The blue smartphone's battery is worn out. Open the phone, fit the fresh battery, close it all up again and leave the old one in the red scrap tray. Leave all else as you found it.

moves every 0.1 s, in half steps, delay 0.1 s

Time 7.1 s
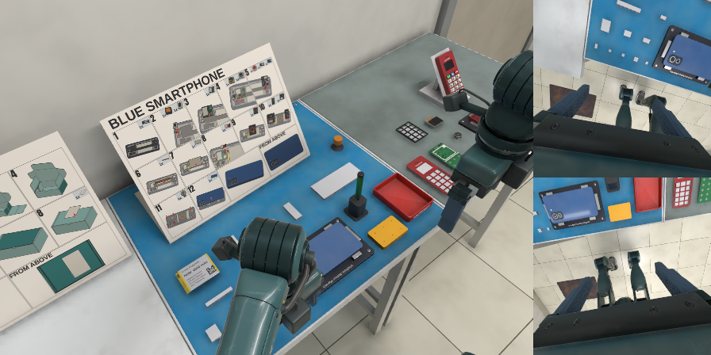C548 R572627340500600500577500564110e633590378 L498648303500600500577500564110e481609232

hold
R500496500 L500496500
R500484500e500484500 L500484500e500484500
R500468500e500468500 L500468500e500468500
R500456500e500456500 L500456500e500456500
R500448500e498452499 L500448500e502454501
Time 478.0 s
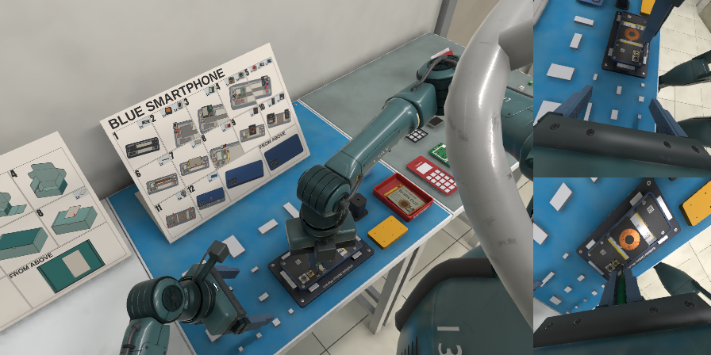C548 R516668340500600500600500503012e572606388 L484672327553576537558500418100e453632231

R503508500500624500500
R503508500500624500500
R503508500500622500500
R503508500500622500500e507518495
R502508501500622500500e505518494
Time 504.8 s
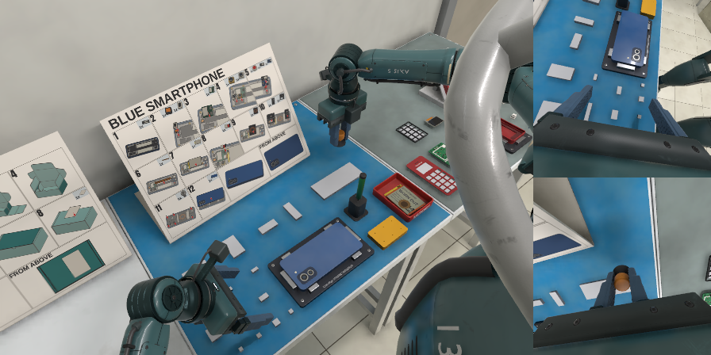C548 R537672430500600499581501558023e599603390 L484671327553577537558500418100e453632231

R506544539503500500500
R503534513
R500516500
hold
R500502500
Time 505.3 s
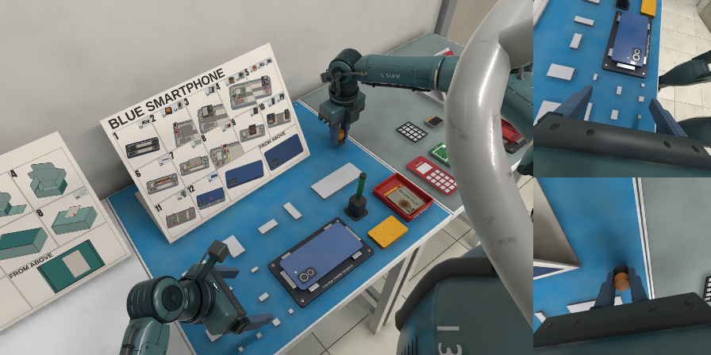C548 R538679435500600500581500558023e595606390 L484671327553577537558500418100e453632231

hold
hold
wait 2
R498512499
R498522499
R498524499
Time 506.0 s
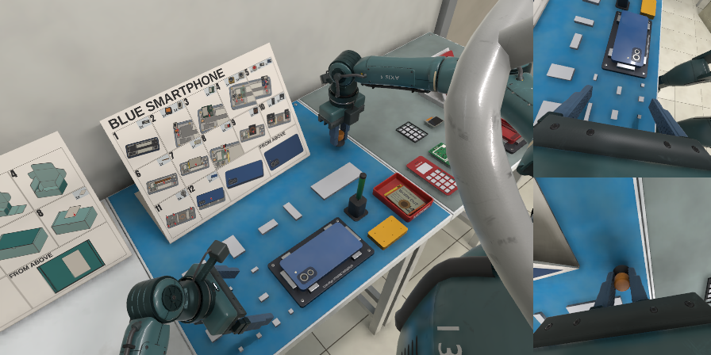C548 R538681435500600500581500558023e595607389 L484672327553576537558500418100e453632231

R499516502
R500512500
R500508500
R500506500
R500502500500500500522
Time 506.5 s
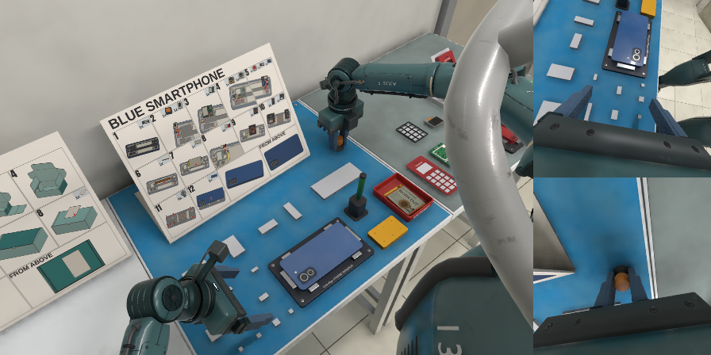C548 R538684435500600500581500558023e594608389 L484672327553576537558500418100e453632231

hold
hold
hold
hold
hold
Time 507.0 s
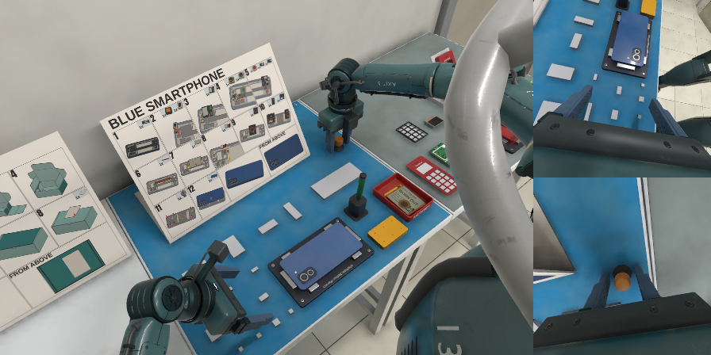C548 R538684435500600500581500558045e594608389 L484672327553576537558500418100e453632231

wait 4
R500496500
R500480500
R500456500 L500498500
R501426498 L500484494
R503404497 L497466487
R508396491 L497440482
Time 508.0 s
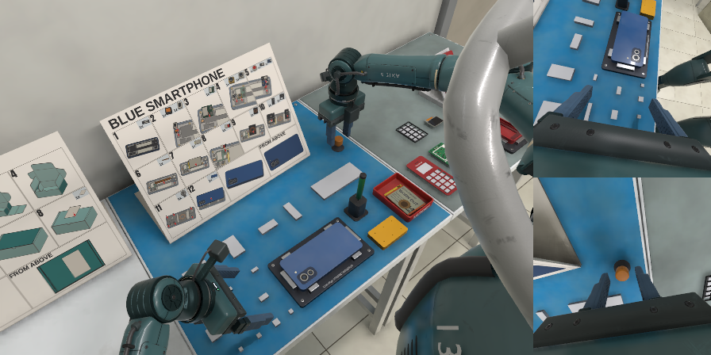C548 R538676435500600500581500558045e596605390 L484670326553576537558500418100e453632231

R511396483 L498420477
R514400480 L499418476
R514410480 L498430477
R510436485 L499454486
R506464490 L498474493
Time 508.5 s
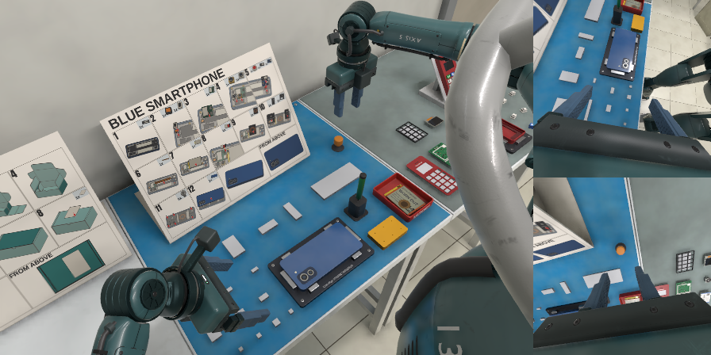C548 R541649431500600501581500558045e604596390 L484652321552577537558500419100e448625227

L498490499
R500496500
hold
R500500500
hold
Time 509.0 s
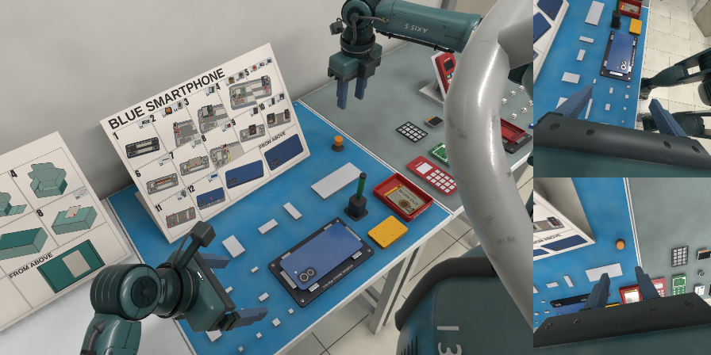C548 R542644430500600500581500558045e605594390 L483649320553577537558500418100e448624227

hold
hold
hold
hold
hold
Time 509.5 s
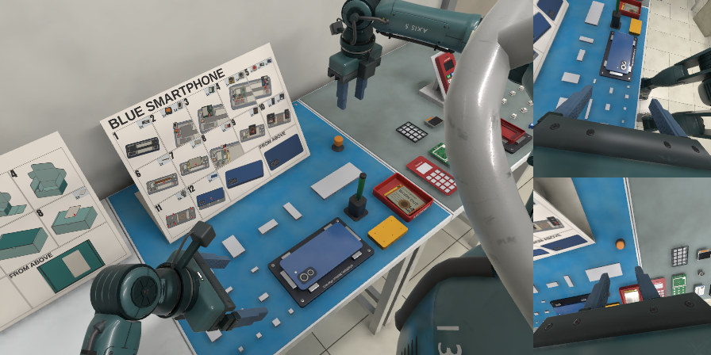C548 R542644430500600500581500558045e605594390 L483649320553576537558500418100e448624227

hold
hold
hold
hold
hold
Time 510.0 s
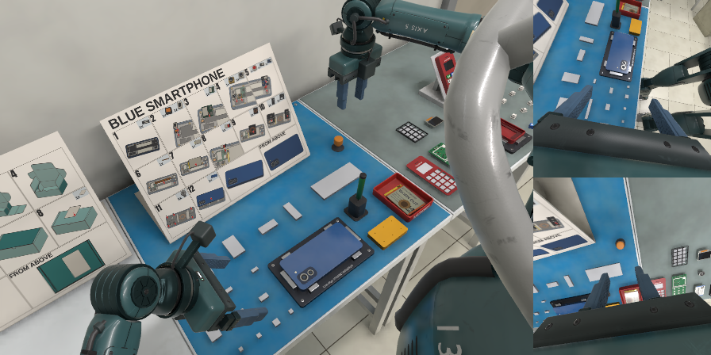C548 R542644430500600500581500558045e605594390 L483649320553576537558500418100e448624227

done
